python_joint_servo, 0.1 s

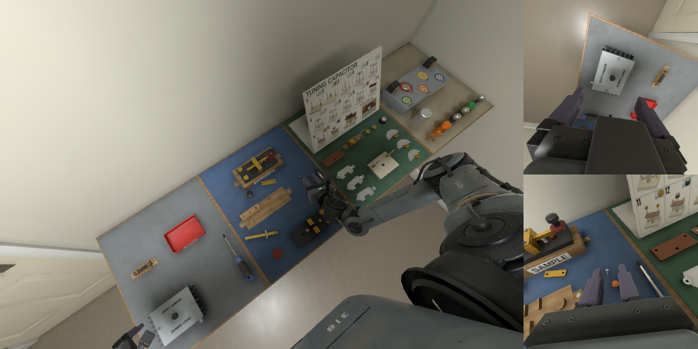R joints 14 52 -95 87 56 -40 -106, 354 -383 65, 76 -25 -60, -32 -95 0, 29. L joints -33 -3 8 134 55 -100 35, 221 325 219, 11 -9 -99, 99 14 10, 94. Torso joints 650. Base. Head -36 69. Camera 205 -33 955, 29 -22 -93, -59 -81 0
right.servo_j([0.240, 0.908, -1.663, 1.515, 0.981, -0.703, -1.842])
right.gripper.move(0.029)
left.servo_j([-0.574, -0.048, 0.139, 2.344, 0.964, -1.740, 0.611])
left.gripper.move(0.094)
torso.move(0.650)
base.move(0.000, 0.000, 0.000)
head.move(-0.635, 1.198)

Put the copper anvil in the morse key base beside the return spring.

right.servo_j([0.231, 0.866, -1.654, 1.449, 0.989, -0.706, -1.826])
head.move(-0.633, 1.198)
